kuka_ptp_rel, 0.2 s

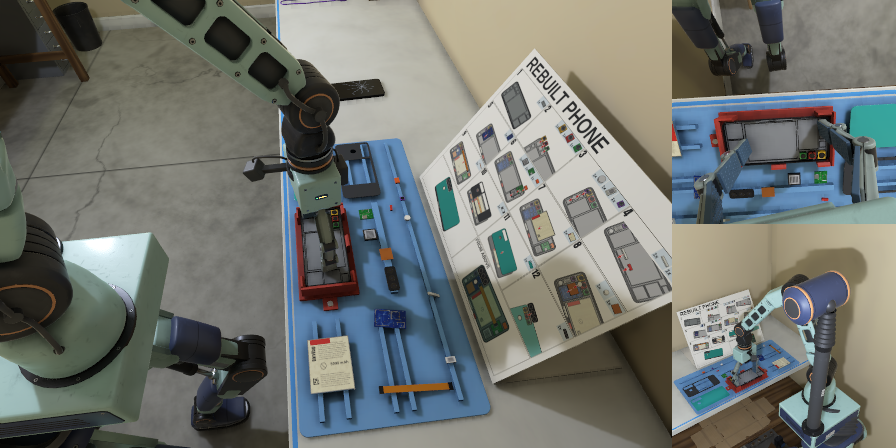R joints -29 16 -5 126 4 38 9, 366 157 31, -1 1 -100, -21 98 1, 113. Torso joints 307. Camera 369 -263 578, 4 63 -78, 99 -11 -3

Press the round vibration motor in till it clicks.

PTP_REL {A1 0.10, A2 0.74, A3 0.07, A4 0.06, A5 0.15, A6 -0.75, A7 -0.17}
GRIP(111.1)
